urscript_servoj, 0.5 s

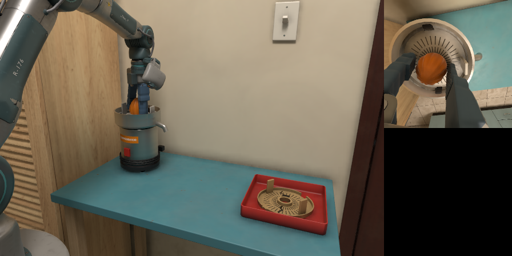R joints 3 31 79 0 69 -150, 644 -34 213, 1 0 -100, -55 -83 -1, 66. Torso joints 43. Camera -249 -461 439, 92 26 -28, 27 -96 0
servoj([0.0573, 0.5452, 1.3773, 0.0041, 1.2103, -2.6172])
rq_move(67)
set_torso([0.043])

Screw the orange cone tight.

servoj([0.0578, 0.5668, 1.3396, 0.0030, 1.2257, -2.8995])
rq_move(180)
